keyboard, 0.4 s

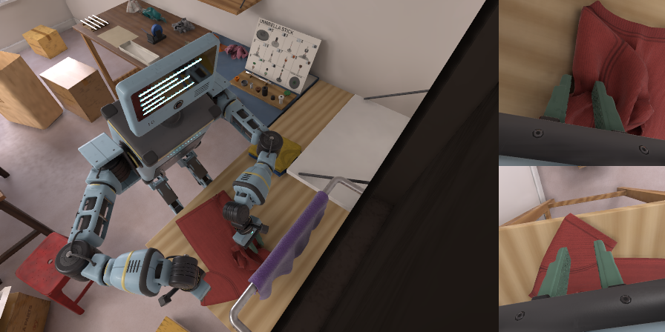R -207 965 196, -1 100 0, -81 -1 59, 30. L -8 1043 365, 34 91 -25, -60 0 -80, 27. Base. Camera 1854, -3 81 58, 100 4 0

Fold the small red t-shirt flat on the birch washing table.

L> f11
